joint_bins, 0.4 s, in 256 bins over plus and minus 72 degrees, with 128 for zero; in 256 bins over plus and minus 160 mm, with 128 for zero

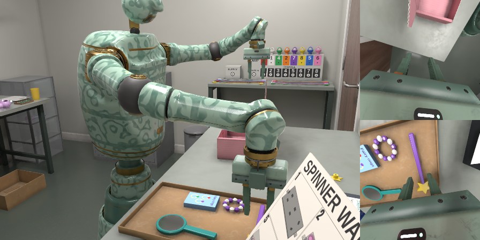R joints 88 49 -89 51 119 -98 -55, 576 -473 59, 0 1 -100, 100 -5 0, 36. L joints 93 51 -64 94 146 -142 10, 503 299 247, 1 -7 -100, -100 -3 -1, 44. Torso joints 321. Base. Camera 611 -1093 451, -31 91 -28, 95 31 -4

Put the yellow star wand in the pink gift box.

121 124 129 121 124 136 122 84 128 128 128 128 128 128 128 101 128 128 128 128
